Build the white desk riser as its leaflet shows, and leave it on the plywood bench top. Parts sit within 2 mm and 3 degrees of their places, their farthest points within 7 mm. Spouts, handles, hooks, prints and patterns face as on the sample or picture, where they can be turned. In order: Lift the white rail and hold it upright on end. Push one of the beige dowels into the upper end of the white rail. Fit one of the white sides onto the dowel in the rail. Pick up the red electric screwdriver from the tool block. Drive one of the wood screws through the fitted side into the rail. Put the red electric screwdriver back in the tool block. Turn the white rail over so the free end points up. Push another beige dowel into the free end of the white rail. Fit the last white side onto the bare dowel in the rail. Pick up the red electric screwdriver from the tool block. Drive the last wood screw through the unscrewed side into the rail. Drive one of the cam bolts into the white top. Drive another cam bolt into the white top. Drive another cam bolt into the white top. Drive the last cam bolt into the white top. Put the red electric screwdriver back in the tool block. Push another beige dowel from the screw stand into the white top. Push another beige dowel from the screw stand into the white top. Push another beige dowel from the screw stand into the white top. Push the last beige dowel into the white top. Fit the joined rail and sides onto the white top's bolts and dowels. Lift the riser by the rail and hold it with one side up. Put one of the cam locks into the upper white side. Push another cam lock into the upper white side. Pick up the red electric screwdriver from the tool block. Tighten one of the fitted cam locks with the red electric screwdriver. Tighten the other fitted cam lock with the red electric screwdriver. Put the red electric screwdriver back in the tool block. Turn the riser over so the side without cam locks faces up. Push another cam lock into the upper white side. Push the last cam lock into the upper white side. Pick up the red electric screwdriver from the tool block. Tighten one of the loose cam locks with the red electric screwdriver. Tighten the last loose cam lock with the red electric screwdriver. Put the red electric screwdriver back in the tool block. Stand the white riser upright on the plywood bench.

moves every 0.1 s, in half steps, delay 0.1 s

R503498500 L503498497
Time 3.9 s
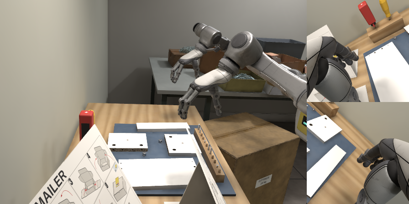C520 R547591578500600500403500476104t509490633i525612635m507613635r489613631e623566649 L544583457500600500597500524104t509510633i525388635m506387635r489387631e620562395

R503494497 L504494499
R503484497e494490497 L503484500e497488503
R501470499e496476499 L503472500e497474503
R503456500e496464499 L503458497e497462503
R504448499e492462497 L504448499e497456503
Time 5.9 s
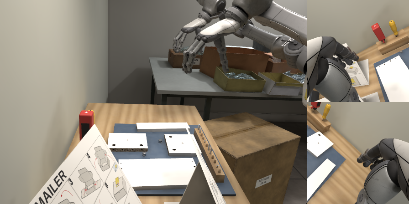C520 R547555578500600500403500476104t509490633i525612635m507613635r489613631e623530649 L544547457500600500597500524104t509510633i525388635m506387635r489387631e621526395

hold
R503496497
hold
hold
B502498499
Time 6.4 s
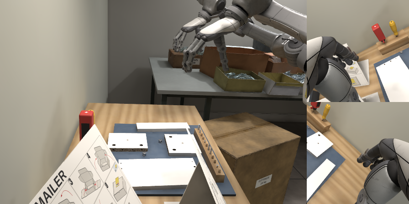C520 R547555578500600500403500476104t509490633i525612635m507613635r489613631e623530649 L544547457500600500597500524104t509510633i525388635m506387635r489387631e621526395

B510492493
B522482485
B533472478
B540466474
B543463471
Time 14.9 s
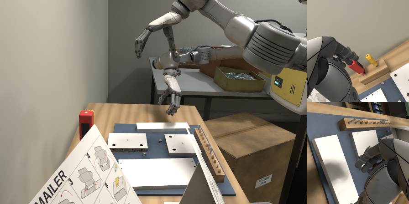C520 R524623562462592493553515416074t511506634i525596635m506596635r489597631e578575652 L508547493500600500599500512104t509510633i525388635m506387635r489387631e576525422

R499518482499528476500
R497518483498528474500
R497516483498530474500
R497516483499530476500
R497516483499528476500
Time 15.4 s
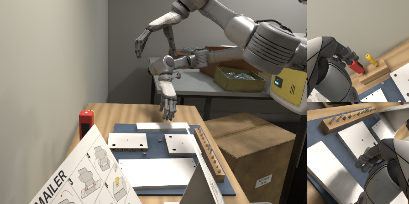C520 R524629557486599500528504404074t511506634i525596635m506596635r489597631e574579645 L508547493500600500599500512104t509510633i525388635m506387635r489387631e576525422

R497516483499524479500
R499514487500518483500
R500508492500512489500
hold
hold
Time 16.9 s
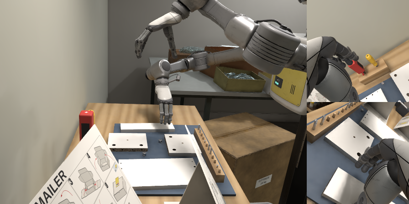C520 R524631555500600500514500401074t511506634i525596635m506596635r489597631e573581642 L508547493500600500599500512104t509510633i525388635m506387635r489387631e576525422

R462498489
R445498486
R437498486
R438500488
R454498489
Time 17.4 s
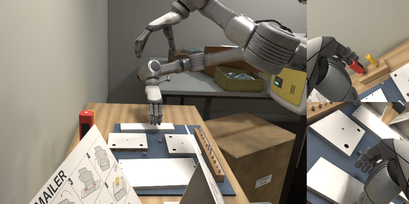C520 R509632552501600500514500401074t511506634i525596635m506596635r489597631e566581632 L508547493500600500599500512104t509510633i525388635m506387635r489387631e576525422

R472498494
R489498497
hold
hold
hold
R503508500499498501500
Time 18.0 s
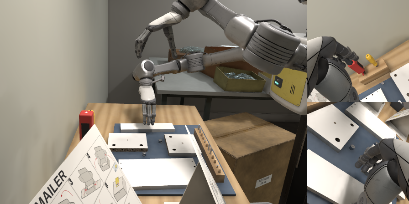C520 R505632551500600500514500401074t511506634i525596635m506596635r489597631e564581629 L508547493500600500599500512104t509510633i525388635m506387635r489387631e576525422

R503518500
R504528499
R503530497
R503530497
R503526500
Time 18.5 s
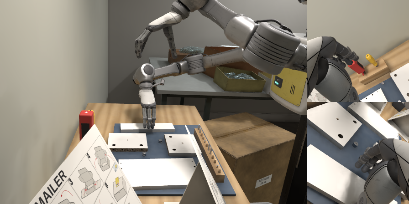C520 R505638551500600500515500401074t511506634i525596635m506596635r489597631e565584627 L508547493500600500599500512104t509510633i525388635m506387635r489387631e576525422

R503518500
R503510500
R501504499
hold
hold
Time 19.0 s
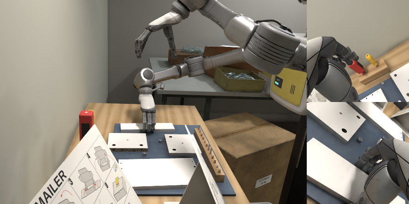C520 R505642551500600500515500401074t511506634i525596635m506596635r489597631e565586627 L508547493500600500599500512104t509510633i525388635m506387635r489387631e576525422

Rt500502500i500497500m500498500r500498500
Rt501505500i500494500m500495500r500495500
R503498500t501505500i500494500m500495500r500495500
Rt501505500i500494500m500495500r500495500
Rt501505500i500495500m500495500r500495500
Rt500500501i500500501m500495500r500495500
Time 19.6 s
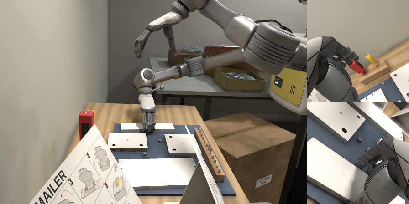C520 R505642551500600500515500401064t512510634i525590635m506590635r489591631e565586627 L508547493500600500599500512104t509510633i525388635m506387635r489387631e576525422

Rt500509500i500495500m500498500r500495500
Rt502530495i499484498m500494498r500497500
Rt505549487i498474495m500488497r500494499
Rt505552484i498472494m500486497r500493499
Rt506552483i498469493m500483497
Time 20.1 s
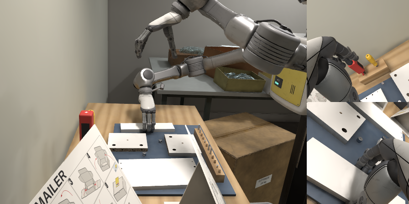C520 R505642551500600500515500401060t512513634i525588635m507589635r489589631e565586627 L508547493500600500599500512104t509510633i525388635m506387635r489387631e576525422

Rt505552483
Rt505552483r500492499
Rt505552483m499483496
Rt505552482
Rt505552482
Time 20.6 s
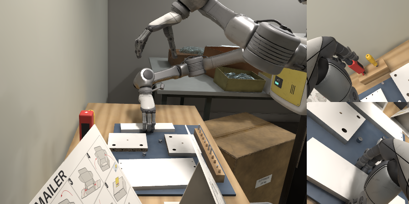C520 R505642551500600500515500401059t512513634i525588635m507589635r489589631e565586627 L508547493500600500599500512104t509510633i525388635m506387635r489387631e576525422

Rt505552482
Rt505552483
Rt505552483
R501492499t505552483
R501486499t505552483
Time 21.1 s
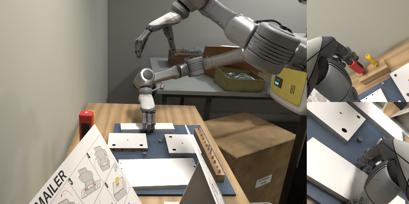C520 R505642551500600500515500401059t512513634i525588635m506589635r489589631e565586627 L508547493500600500599500512104t509510633i525388635m506387635r489387631e576525422

R503472500t505552483
R504458499499500501500t505552483
R504448499494496506500t505552483
R506450500490492510500t505552483
R510458502484488515500t505552483
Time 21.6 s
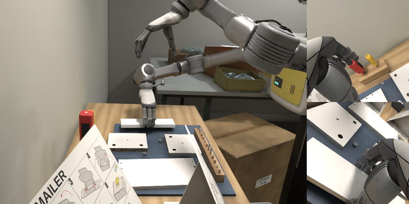C520 R505634551497600497517497401059t512513634i525588635m506589635r489589631e565582630 L508547493500600500599500512104t509510633i525388635m506387635r489387631e576525422

R511468503480486519500t505552483
R513474504476484524500t505552483
R513476504476484524500t505552483
R511476503474484525500t505552483
R513476502474486525500t505552483
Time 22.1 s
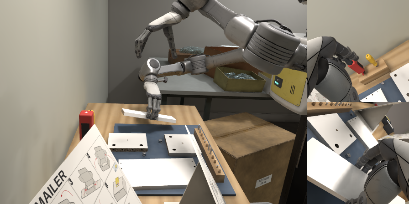C520 R507626551480595476531483406059t512513634i525588635m506589635r489589631e573587638 L508547493500600500599500512104t509510633i525388635m506387635r489387631e576525422

R513476502475488526500t505552483
R511476503477492528500t505552483
R511478503475494529500t505552482
R513480502475494529500t505552482
R513480499475494529500t505552483
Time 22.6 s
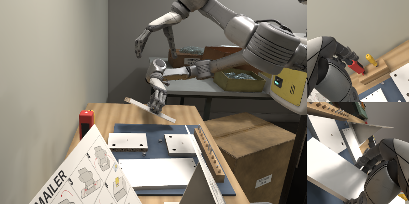C520 R509620551463582456544474414059t512513634i525588635m506589635r489589631e581595643 L508547493500600500599500512104t509510633i525388635m506387635r489387631e576525422

R513478499477498531500t505552483
R511478500477502531500t504552483
R514480500478504532500t504552482
R514482497480508534500t504552482
R516484496481510532500t504552482
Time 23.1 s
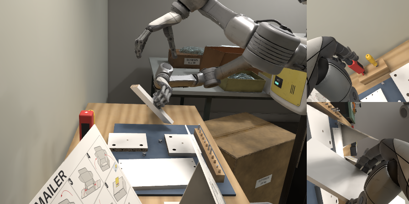C520 R511614551442555441553470420059t512513634i525588635m506588635r489589631e595609644 L508547493500600500599500512104t509510633i525388635m506387635r489387631e576525422

R520490495482512531500t504552483
R526496492485514531500t504552483
R528500492488518531500t504552483
R531502492489522532500t504552483
R530504491492524530500t504552482
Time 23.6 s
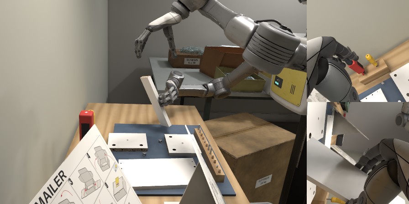C520 R514612549424531443551473418059t512513634i525588635m506589635r489589631e608620641 L508547493500600500599500512104t509510633i525388635m506387635r489387631e576525422

R531504489497526528500t504552482
R530502488500528525500t504552483
R528500489504530524500t504552483
R528500489508530520500t504552482e541516491
R528500489512530516500t504552482e524498513
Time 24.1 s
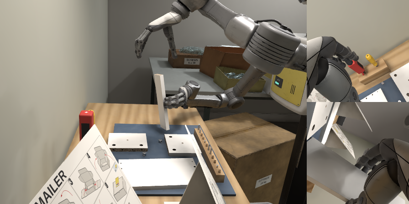C520 R521612548406508466532484407059t512513634i525588635m506588635r489589631e628632635 L508547493500600500599500512104t509510633i525388635m506387635r489387631e576525422

R530498488514528514500t504552483e515498510
R529496486515526513500t504552483e530524468
R520498492514522509500t504552482e542542437
R513500496513516504500t504552482e535534438
R509500497507508502500t504552482
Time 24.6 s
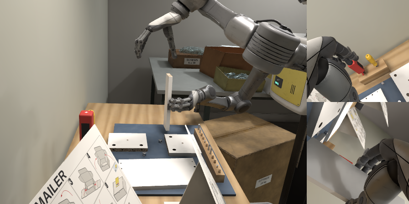C520 R527612547401500489511498401059t512513634i525588635m506589635r489589631e637638627 L508547493500600500599500512104t509510633i525388635m506387635r489387631e576525422

Rt504552483
Rt504552483
R500498500t504552483
Rt504552482
R501502499t504552482
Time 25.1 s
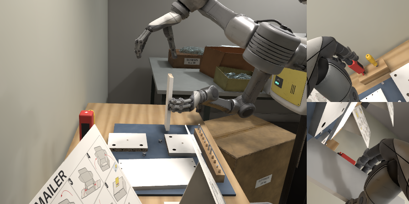C520 R527612546400500492508500400059t512513634i525588635m506589635r489589631e638639625 L508547493500600500599500512104t509510633i525388635m506387635r489387631e576525422

R501508499501502501500t503552482
R501516499t503552483
R501520499t503552483
R501518501t503552482
R501514501t503552482
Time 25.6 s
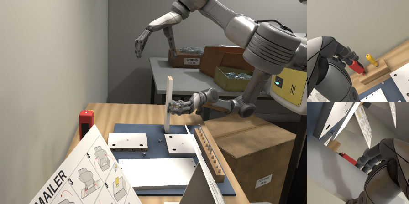C520 R527616546400499492508500400059t512513634i525588635m506589635r489589631e639638626 L508547493500600500599500512104t509510633i525388635m506387635r489387631e576525422

R503508500t503552482
R503506497t503552482
Rt503552482
Rt503552482
Rt503552483
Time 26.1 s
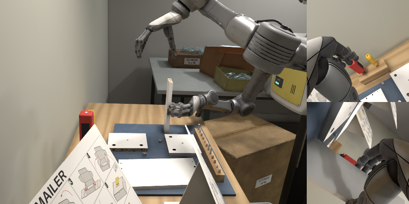C520 R527617546400499492508500400059t512513634i525588635m506589635r489589631e639638627 L509547493500600500599500512104t509510633i525388635m506387635r489387631e576525422

Rt503552483
Rt503552482
Rt503552482
Rt503552482
Rt503552482
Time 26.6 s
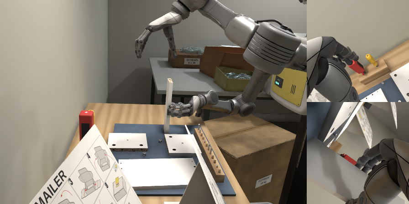C520 R527617546400499492508500400059t512513634i525588635m506589635r489589631e639638627 L508547493500600500599500512104t509510633i525388635m506387635r489387631e576526422

Rt503552482
Rt503552482
Rt503552482
Rt503552482
Rt503552482
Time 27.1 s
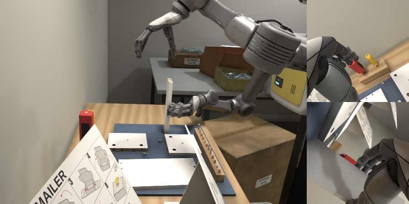C520 R527617546400499492508500400059t512513634i525588635m506589635r489589631e639638627 L508547493500600500599500512104t509510633i525388635m506387635r489387631e576526422

Rt503552482 Lm500501500
Rt502552482 Li497500500m499516499r500509501
Rt502552482 Li494500500m498543486r499540495
Rt502552482 Li493500500m500558462r500566467
Rt502552482 Li495500500m501544450r500554446
Rt502552482 Li497500500m502520462r502525453
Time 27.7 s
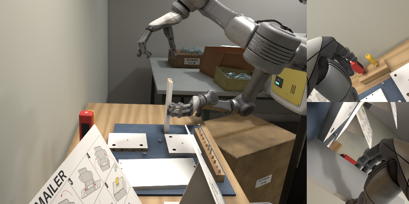C520 R527617546400499492508500400059t512513634i525588635m506589635r489589631e639638627 L508547493500600500599500512079t509510633i518388634m505443608r488445611e576526422

Rt502552482m500484496 Lr501503474
Rt502552482
Rt502552482 Lr500500495
Rt502552482 L504500501500502500500t501495501i500503501m500500499
Rt502552482 L508506503499508501500t501491501i500507501
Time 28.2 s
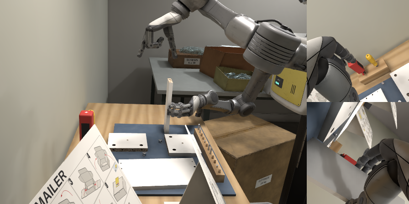C520 R527617546400499492508500400059t512513634i525588635m506589635r489589631e639638627 L508547493500600500599500512072t509510633i516389635m506453581r489456572e576526422

Rt502552482 L517514506499516501500t502489500i500509500
Rt502552482 L525522509500526503500t502490500i500510500
Rt502552482 L531528512499532504500t502491500i500509500
Rt502552482 L534532515499536504500t502491500i500510500
Rt502552482 L534534518499538504500t502490500i500511500
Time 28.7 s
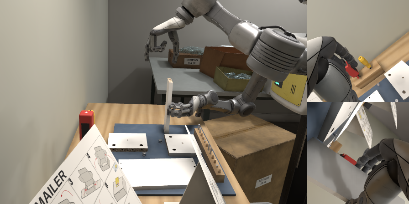C520 R527617546400499492508500400059t512513634i525588635m506588635r489589631e639638627 L514552495497600498600502492049t511494634i516404636m506453580r489457571e578531417

Rt502552483r501492499 L535536516499538504500t502489500i500510500
Rt502552483 L535534516499538504500t502490500i500510500
Rt502552482 L535534516499538504500t502491500i500510500
Rt502552482 L535536516497538503500t501492500i500511500
Rt502552483 L535536516497538503500t501493500i500511499
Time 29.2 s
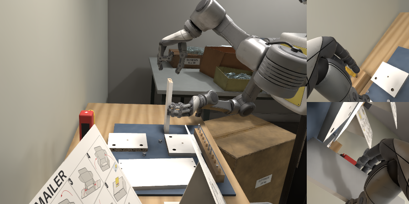C520 R527617546400499492508500400059t512513634i525588635m506588635r489589631e639638627 L522561500492600498591506459025t514478634i517421636m507453580r489457571e582539410

Rt502552483 L535534516499538504500t501492500i499506499
Rt502552483r500492499 L535534516499538504500t502491500i500505500
Rt502552482 L535534516499538504500t500497500i500504500
Rt502552483 L535534516497540503500t500497500
Rt502552483 L535534516497538503500t500497499i500504499
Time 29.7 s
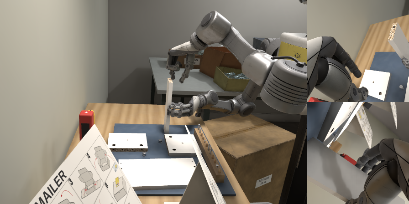C520 R527617546400499492508500400059t512513634i525588635m506588635r489589631e639638627 L530571504488599499571508430010t515469634i517431635m507453580r489457571e585546406

Rt501552483 L534536518499538504500t501485496i502514496m500500498r500500498e510516487
Rt501552483e499500499 L534536518499538504500t500499500i500500501m500499500r501500500e510518490
Rt501552483 L535534516499538504500t500497499i501503499r501500500
Rt501552483 L535532516499538501500t499506502i499493502m500500501r500500501
Rt501552483 L535536516497538503500
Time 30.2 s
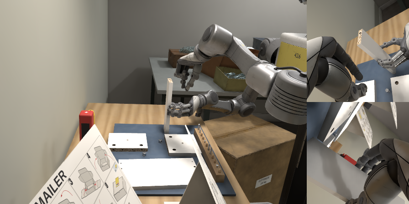C520 R527617546400499492508500400059t512513634i525588635m506588635r489589631e639638627 L539580508484599501543508410001t517462633i518437634m507452580r490457571e587551404

Rt501552483 L535536516499538504500
Rt501552483 L535536516499540504500
Rt501552483 L534534515497538503500
Rt501552483 L532534516497538503500
Rt501552483 L534534518499538504500
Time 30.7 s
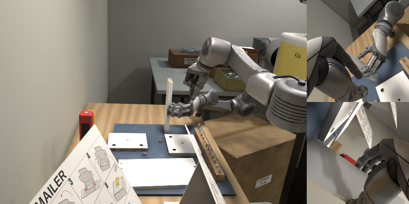C520 R527617546400499492508500400059t512513634i525588635m506588635r489589631e639638627 L547590513482598505509507401007t516466634i517433635m507453580r489457571e587555404

Rt501552483 L535534516499538504500
Rt501552483 L534534515497538503500
Rt501552483 L534534515497538503500
Rt501552483 L535534516497538503500
Rt501552483 L535536516499538504500
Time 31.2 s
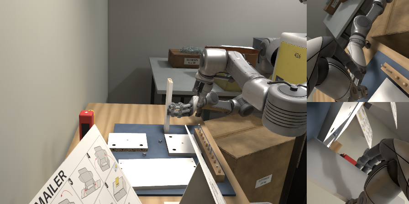C520 R527617546400499492508500400059t512513634i525588635m506588635r489589631e639638627 L556599517480598510475504403007t516466634i517433635m507453580r489457571e585559407

Rt501552483 L534536518499538504500
Rt501552483 L532534516496538504500
Rt501552483 L529540516496536504500
Rt501552483 L521550516497530503500
Rt501552483 L510564516499520501500
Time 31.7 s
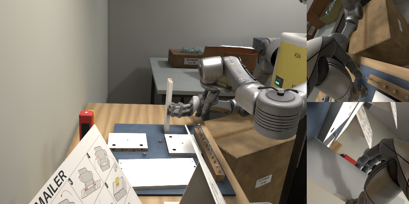C520 R527617546400499492508500400059t512513634i525588635m506588635r489589631e639638627 L564609521480597514444501417007t516466634i517433635m507453580r489457571e582565413

Rt501552483 L497578514499510501500
Rt501552483 L491574511
Rt501552483 L491554508
Rt501552483 L496530504
Rt501552483 L500512503
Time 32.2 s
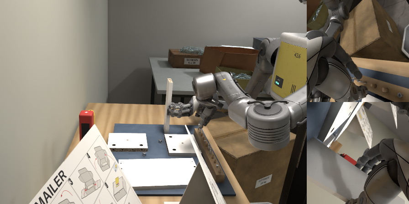C520 R527617546400499492508500400059t512513634i525588635m506588635r489589631e639638627 L562626524481597514438500421007t516466634i517433635m507453580r489457571e582575417

Rt501552483
Rt501552483
Rt501552483
Rt501552483 L501498499
Rt501552483m500484497
Rt501552483 L501496499
Rt501552483
Rt501552482 L503498500
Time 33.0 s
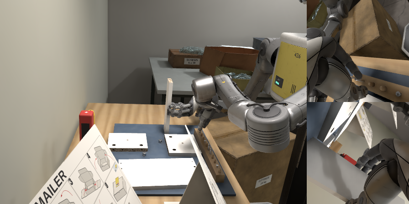C520 R527617546400499492508500400059t512513634i525588635m507589635r489589631e639638627 L562627525481597514439500421007t516466634i517433635m507453580r489457571e582575417

Rt501552482
Rt501552482
Rt501552482
Rt501552482 L503504500
Rt501552483 L501512501
Rt501552483 L501520501501502499500
Rt501552482 L501526501e501512504
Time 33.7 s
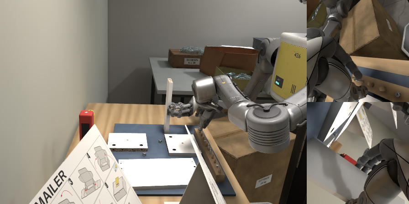C520 R527617546400499492508500400059t512513634i525588635m507589635r489589631e639638627 L562628525481597514439500421007t516466634i517433635m507453580r489457571e582576417

Rt501552482 L503526500e503510500
Rt501552483 L503520500
Rt501552483 L503512500
Rt501552482 L500508500
Rt501552482
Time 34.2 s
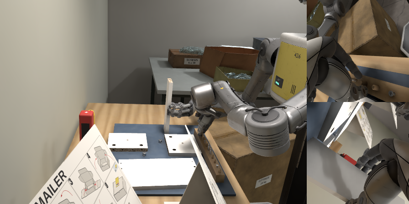C520 R527617546400499492508500400059t512513634i525588635m507589635r489589631e639638627 L563634525482597515438501422007t516466634i517433635m507453580r489457571e583579418

Rt501552483i498470494
Rt501552483 Lt500499500i500502500
Rt500552482 Lt501495500i500505500
Rt500552482
Rt500552482 Lt501496500i501505500
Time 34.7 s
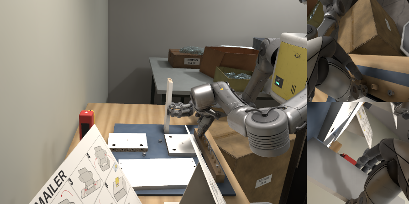C520 R527617546400499492508500400059t512513634i525588635m507589635r489589631e639638627 L562634525482597515438500422001t516462634i517437636m507453580r489457571e583579418

Rt500552482 Lt501496500i501505500
Rt500552482 Li501505500
Rt500551482 Lt500499500i500503499
Rt500551482 Lt501495498i501506497m500500498r500500498
Rt500552482 Lt501493497i501507497m500500496r500500497
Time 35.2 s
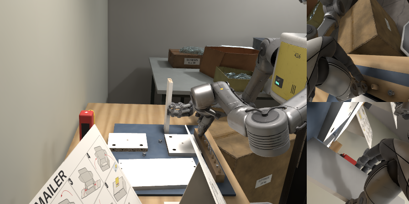C520 R527617546400499492508500400059t512513634i525588635m507588635r489589631e639638627 L562634525482597515438500422000t517461634i518440636m507453579r489457571e583579418

Rt500552483 Lt501492498i501507498r500500497
Rt500552483 Lt501492498m500500497r500500497
Rt500552483 Lt501493498m500500497r500500497
Rt500552483 Lt500493498i501508498m500500497r500500497
Rt500552483 Lt500493498m500500497r500499497
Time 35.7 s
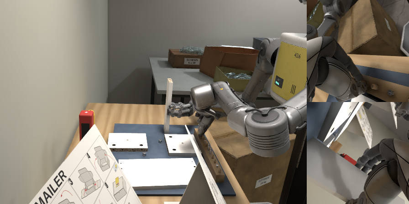C520 R527617546400499492508500400059t512513634i525588636m507588635r489589631e639638627 L562634525482597515438500422000t517460634i518441636m507453574r489456565e583579418

Rt500552483 L503496500t500493498m500500497
Rt500552483 L503490500
Rt500552483 L501482499m500499498r500499498
Rt500552483 L501476499
Rt500552483 L501466499
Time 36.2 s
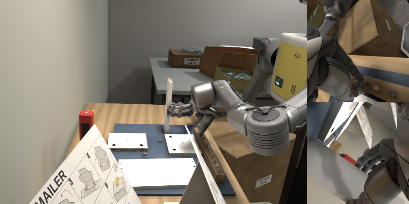C520 R527617546400499492508500400059t512513634i525588636m507588635r489589631e639638627 L562631525481597515438500422000t517460634i517441636m507452570r489455562e582577418

Rt500552483 L501456499
Rt500552483 L506438497
Rt500552483 L509424495
Rt500552483 L507410493
Rt500552483 L503406497
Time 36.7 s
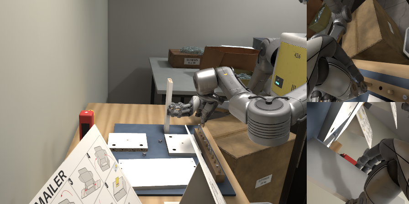C520 R527617546400499492508500400059t512513634i525588636m507588635r489589631e639638627 L563614524481597515438500421000t517460634i517441636m507452570r489455562e581567416

Rt500552483 L483410511
Rt500552483r499492499 L460420528
Rt500552483 L440428541
Rt500552483r500492499 L431432550e459456561
Rt500552483e497498503 L430432551e462456567
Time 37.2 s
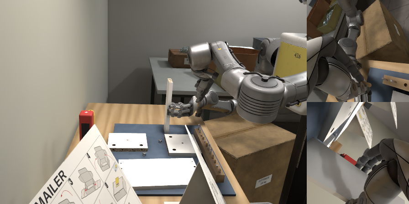C520 R527617546400499492507500400059t512513634i525588636m507589635r488589631e639638627 L552594531482597515438501422000t517460634i517441636m507452570r489455562e573555425

Rt500552483 L430432551e465460570
Rt500552483 L430434548e468460573
Rt500552483e497502500 L430434548
Rt500552483 L431434547
Rt500551483 L434440547
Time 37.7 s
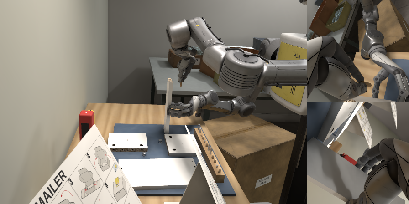C520 R527617546400499492507500400059t512513634i525588636m507589635r489589631e639638627 L533577544482597515438501422000t517460634i517441636m507452570r489455562e565544444

Rt500551483 L448464536
Rt500551483 L464484523
Rt500551483 L483502511
Rt500551483 L496510501
Rt500551483
